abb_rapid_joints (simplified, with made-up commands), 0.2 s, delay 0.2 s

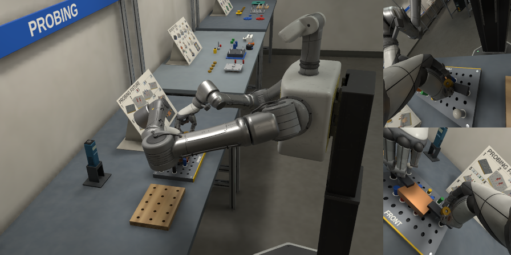R joints 35 36 -42 122 30 -85 42, 596 -114 99, -1 1 -100, 92 39 0, 19, tips 16 32 134, 25 68 135, 6 68 135, -11 46 60. L joints 68 43 -66 97 112 -73 -67, 569 65 98, 1 0 -100, 60 80 0, 19, tips 16 -33 134, 26 -69 136, 6 -68 135, -11 -46 61. Torso joints 743. Base. Camera -111 1297 1000, 38 -79 -48, -91 -41 -5
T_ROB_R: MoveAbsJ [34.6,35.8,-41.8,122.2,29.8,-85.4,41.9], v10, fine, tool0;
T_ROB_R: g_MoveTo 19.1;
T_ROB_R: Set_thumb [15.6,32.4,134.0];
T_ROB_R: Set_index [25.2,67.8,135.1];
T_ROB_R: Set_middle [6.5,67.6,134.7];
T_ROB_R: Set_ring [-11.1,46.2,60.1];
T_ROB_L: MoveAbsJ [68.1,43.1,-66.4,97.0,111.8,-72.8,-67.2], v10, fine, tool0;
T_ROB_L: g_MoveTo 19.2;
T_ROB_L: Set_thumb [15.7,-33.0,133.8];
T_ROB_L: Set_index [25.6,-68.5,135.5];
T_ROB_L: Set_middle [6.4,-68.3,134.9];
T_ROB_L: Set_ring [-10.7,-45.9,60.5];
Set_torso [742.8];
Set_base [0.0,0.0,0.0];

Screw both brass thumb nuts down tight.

T_ROB_R: MoveAbsJ [34.7,28.5,-44.1,121.0,15.0,-100.4,60.4], v150, fine, tool0;
T_ROB_R: g_MoveTo 22.1;
T_ROB_R: Set_thumb [15.5,31.3,133.4];
T_ROB_R: Set_index [25.4,69.1,135.0];
T_ROB_R: Set_middle [6.5,68.7,134.8];
T_ROB_R: Set_ring [-11.0,45.8,60.2];
T_ROB_L: MoveAbsJ [70.6,36.5,-66.1,88.6,115.0,-88.5,-87.1], v200, fine, tool0;
T_ROB_L: g_MoveTo 21.1;
T_ROB_L: Set_thumb [15.7,-32.5,134.4];
T_ROB_L: Set_index [26.0,-70.3,135.2];
T_ROB_L: Set_middle [6.4,-68.9,134.4];
T_ROB_L: Set_ring [-10.7,-44.8,61.1];
